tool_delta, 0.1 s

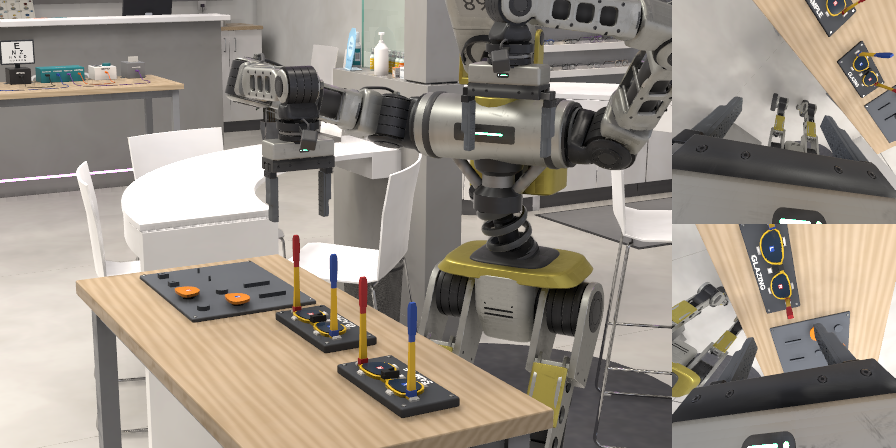R -63 407 1808, 0 100 0, -89 0 -45, 80. L 253 272 1650, 0 100 0, -86 0 50, 110. Camera 583, 0 23 97, 100 0 0

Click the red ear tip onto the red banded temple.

R469476491500500500500 L500500500500500500500
